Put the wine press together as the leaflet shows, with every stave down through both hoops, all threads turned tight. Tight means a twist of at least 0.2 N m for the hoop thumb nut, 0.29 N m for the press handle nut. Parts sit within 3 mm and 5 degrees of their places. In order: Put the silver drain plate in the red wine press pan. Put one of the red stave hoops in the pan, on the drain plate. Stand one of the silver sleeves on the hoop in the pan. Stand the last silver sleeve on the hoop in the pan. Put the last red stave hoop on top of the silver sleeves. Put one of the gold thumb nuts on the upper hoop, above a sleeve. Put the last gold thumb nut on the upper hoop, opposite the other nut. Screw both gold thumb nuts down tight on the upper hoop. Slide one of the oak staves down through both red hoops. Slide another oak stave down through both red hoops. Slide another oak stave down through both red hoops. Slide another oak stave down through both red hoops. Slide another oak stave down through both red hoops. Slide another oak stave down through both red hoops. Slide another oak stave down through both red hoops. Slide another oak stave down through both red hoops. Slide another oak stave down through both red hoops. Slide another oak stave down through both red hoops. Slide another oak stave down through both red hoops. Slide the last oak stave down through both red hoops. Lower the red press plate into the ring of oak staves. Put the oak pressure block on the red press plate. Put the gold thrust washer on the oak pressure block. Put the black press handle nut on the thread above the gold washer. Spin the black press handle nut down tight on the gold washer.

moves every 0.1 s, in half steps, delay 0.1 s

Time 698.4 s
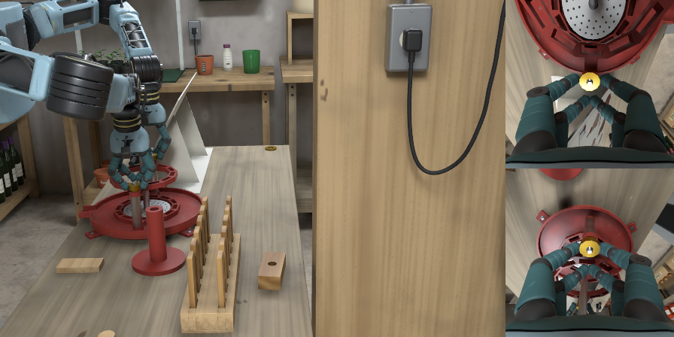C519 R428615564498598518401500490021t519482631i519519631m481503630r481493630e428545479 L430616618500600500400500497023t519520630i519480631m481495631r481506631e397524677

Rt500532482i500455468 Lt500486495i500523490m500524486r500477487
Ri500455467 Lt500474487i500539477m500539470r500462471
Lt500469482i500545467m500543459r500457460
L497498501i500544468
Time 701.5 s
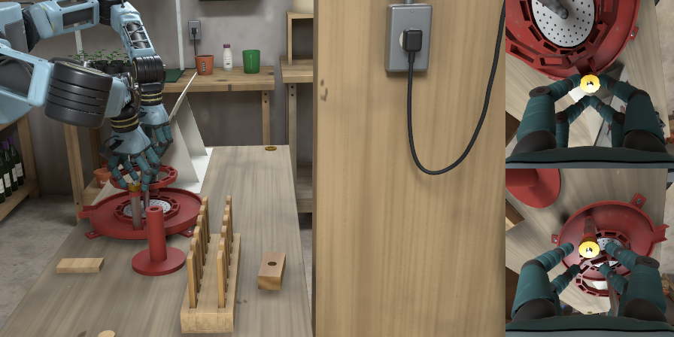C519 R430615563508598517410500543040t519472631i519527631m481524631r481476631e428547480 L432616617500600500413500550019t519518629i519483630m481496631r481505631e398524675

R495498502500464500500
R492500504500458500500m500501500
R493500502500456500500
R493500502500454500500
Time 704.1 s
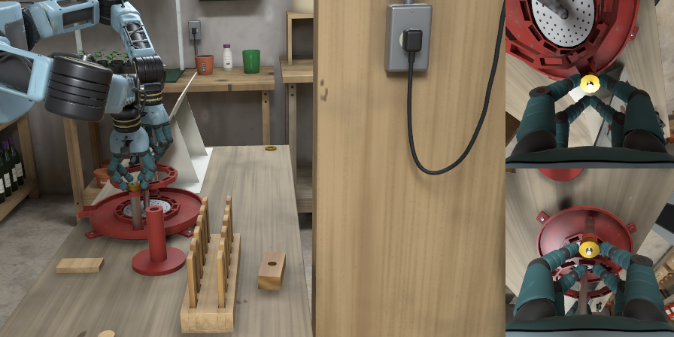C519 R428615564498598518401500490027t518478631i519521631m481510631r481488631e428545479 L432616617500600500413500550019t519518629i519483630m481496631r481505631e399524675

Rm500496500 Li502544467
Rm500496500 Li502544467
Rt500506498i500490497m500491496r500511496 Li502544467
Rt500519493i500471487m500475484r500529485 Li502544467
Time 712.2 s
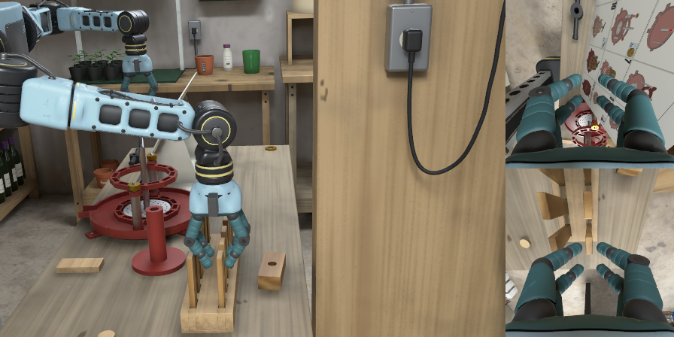C519 R482615467500600500600500496019t518482631i519517631m481518631r481482631e408541457 L415592668500600500599500517021t518519631i519482631m481481631r481519631e345534698

hold
hold
Rt500505500i500496500m500495500r500504500
hold
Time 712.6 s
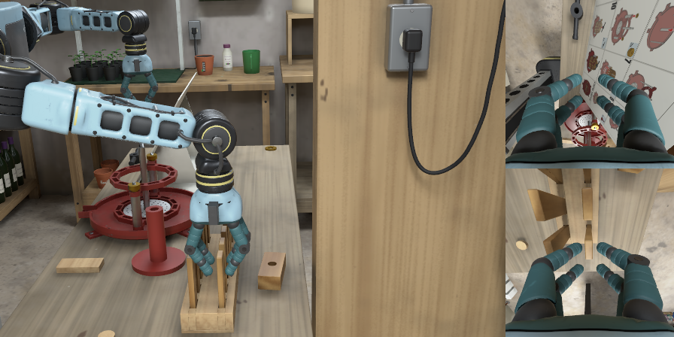C519 R482616467500600500600500496018t518483631i519517631m481518631r481483631e408541457 L415591668500600500599500517021t518519631i519482631m481481631r481519631e345534698

Rt500505500i500495500m500495500r500504500
Rt500505500i500495500m500495500r500504500
Rt500505500i500495500m500495500r500504500
Rt500505500i500495500m500495500r500504500
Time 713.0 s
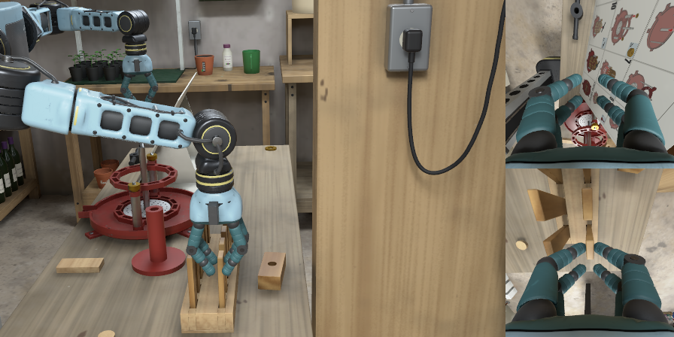C519 R482616467500600500600500496008t518489631i519512631m481511631r481488631e408541457 L415592668500600500599500517021t518519631i519482631m481481631r481519631e345534698

Rt500499500i500501500m500495500r500504500
R497500501i500500499m500495500r500504500
Ri500500499m500495500r500504500
Rr500504501
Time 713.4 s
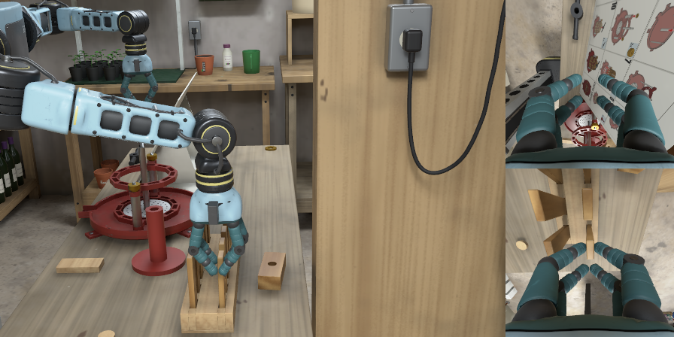C519 R482617467500600500600500496009t518488631i519513631m481506631r481492631e408541457 L415592668500600500599500517021t518519631i519482631m481481631r481519631e345534698

Rt500504499i500495499m500496498r500503499
Rt500510496i500487495m500488494r500511494
Rt500514494i500480491m500481489r500518489
Rt500514493i500479489m500480488r500520488
hold
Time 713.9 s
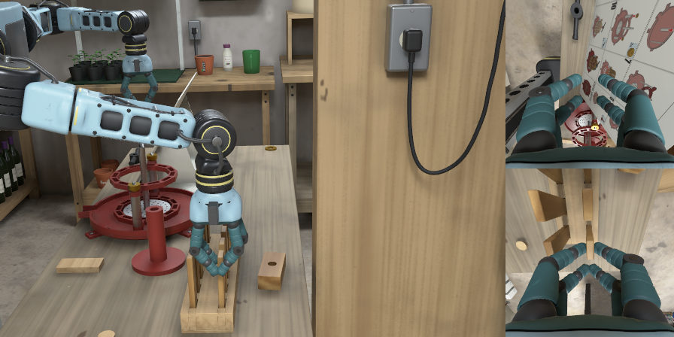C519 R482617467500600500600500496004t518491630i519511631m481504631r481494630e408541457 L415592668500600500599500517021t518519631i519482631m481481631r481519631e345534698

Rt500513494r500518490
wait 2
R498480499
R498460499
R498432499500498500500
R497412501
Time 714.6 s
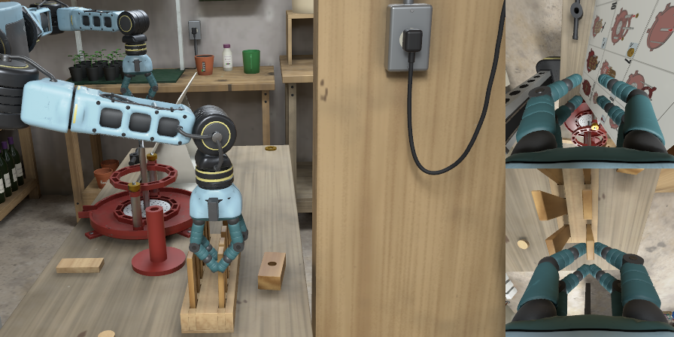C519 R482613467501600500600499497004t518491630i519511631m481504631r481494630e407540456 L415592668500600500599500517021t518519631i519482631m481481631r481519631e345534698

R497390501500494500500
R497378501500492500500
R497372503499490502500
R495372509499490502500e505468504 Le503498499
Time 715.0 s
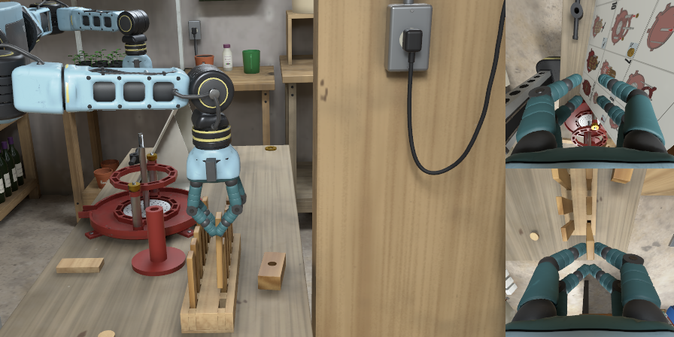C519 R482593467501600500600499500004t518491630i519511631m481504631r481494630e405536455 L415592668500600500599500517021t518519631i519482631m481481631r481519631e345534698

R481380529499488502500
R466396554499488502500
R449426579499488502500
R438456597501488503500
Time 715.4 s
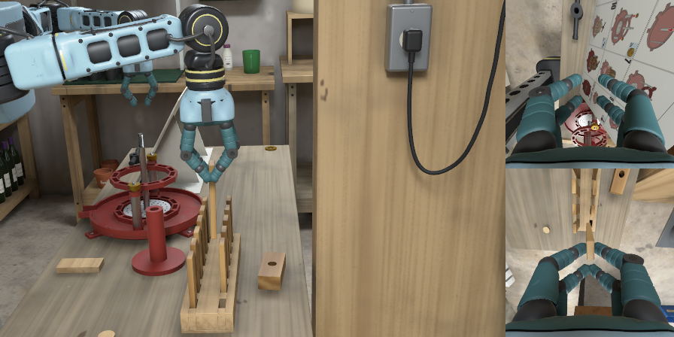C519 R478573473501600500600499507004t518491630i519511631m481504631r481494630e404532454 L415592668500600500599500517021t518519631i519482631m481481631r481519631e345534698

R433480606502486501500
R430492609501486503500
R429498611501486503500
R428500613501486503500
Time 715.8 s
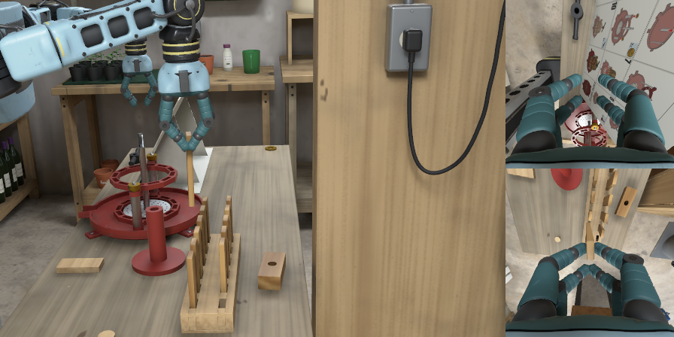C519 R467569491501600499599499515004t518491630i519511631m481504631r481494630e402532453 L415592668500600500599500517021t518519631i519482631m481481631r481519631e345534698

R428502613502484501500
R428500615504484501500e526490518
R428500613503486503500e533484522
R428500613503486503500e542486530
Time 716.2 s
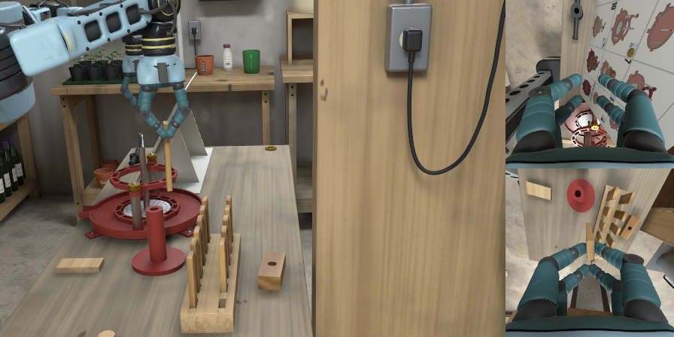C519 R455569511501600499597499524004t518491630i519511631m481504631r481494630e406530455 L415592668500600500599500517021t518519631i519482631m481481631r481519631e345534698

R428500613501486503500e551488537
R428500613502484501500e556488545
R428500613502486501500e561484555
R428500613502486501500
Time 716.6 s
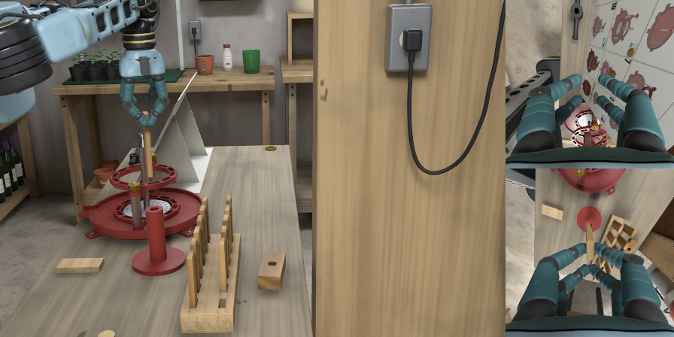C519 R443569531501600499595499533004t518491630i519511631m481504631r481494630e416528463 L415592668500600500599500517021t518519631i519482631m481481631r481519631e345534698

R427500612501488503500
R427500612503488503500
R427502612503488503500
R427504610504488501500
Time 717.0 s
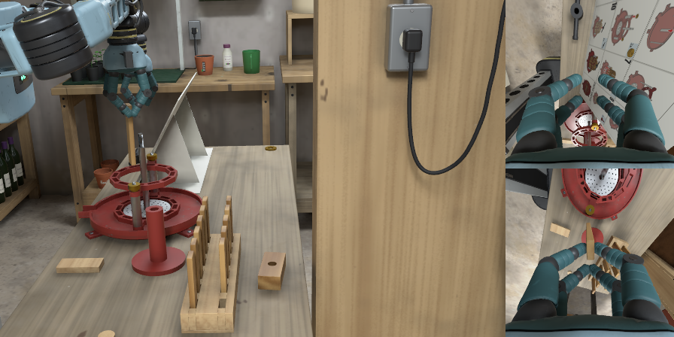C519 R430569551501600499592500540004t518491630i519511631m481504631r481494630e428525478 L415592668500600500599500517021t518519631i519482631m481481631r481519631e345534698

R428514608502488501500e549484615
R432528601502488501500e539490613
R449548578
R469558546504494501500t500512495i500479489
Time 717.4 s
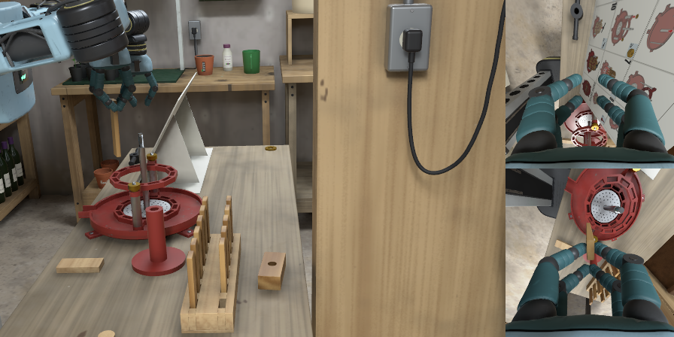C519 R419573570501600499589500546004t518491630i519511631m481504631r481494630e435523498 L415592668500600500599500517021t518519631i519482631m481481631r481519631e345534698

R485546518
hold
hold
hold
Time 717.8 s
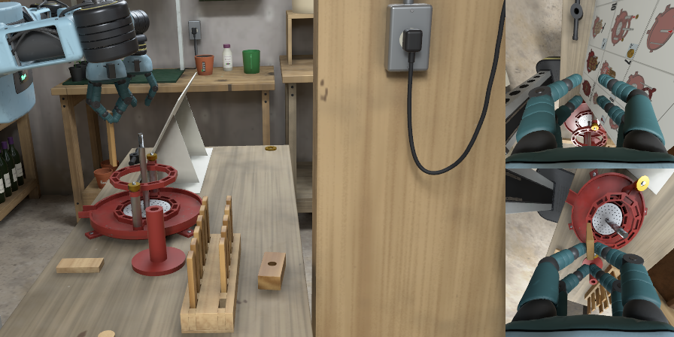C519 R416580574500600500588500547004t518490631i519511631m481504631r481494630e436526501 L415592668500600500599500517021t518519631i519482631m481481631r481519631e345534698

hold
hold
hold
hold
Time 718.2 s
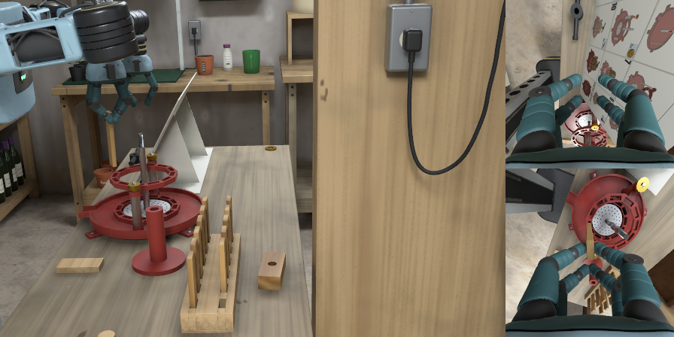C519 R416580574500600500588500548004t518490631i519511631m481504631r481494630e436526501 L415592668500600500599500517021t518519631i519482631m481481631r481519631e345534698

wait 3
R498500495
hold
hold
R499498497
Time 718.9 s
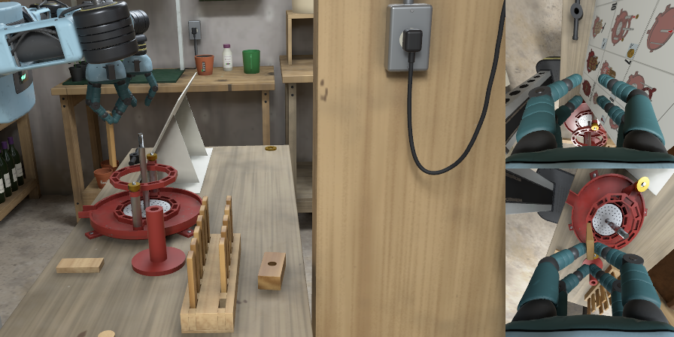C519 R416580574500600500588500548004t518490631i519511631m481504631r481494630e436526500 L415592668500600500599500517021t518519631i519482631m481481631r481519631e345534698

hold
hold
R498518495503500499500
R496536492504502495500
R496546492
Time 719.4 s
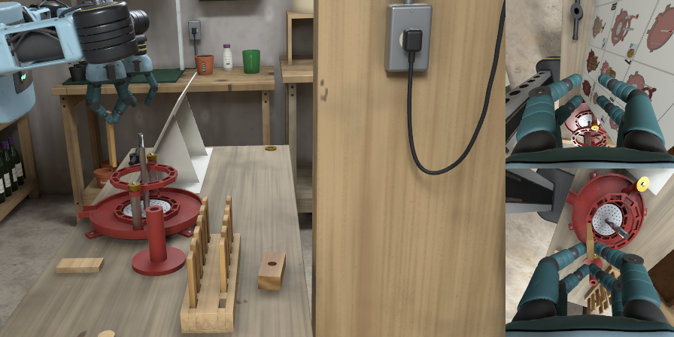C519 R416581574501600501588499548004t518490631i519511631m481504631r481494630e436527500 L415592668500600500599500517021t518519631i519482631m481481631r481519631e345534698

R498542495
R499534497
R499526497
R499522497
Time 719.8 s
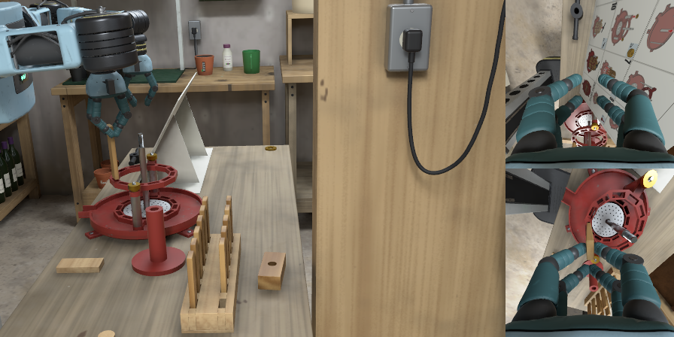C519 R416589574502600502588497547004t518490631i519511631m481504631r481494630e437530499 L415592668500600500599500517021t518519631i519482631m481481631r481519631e345534698

R497518497
R499512497
hold
hold
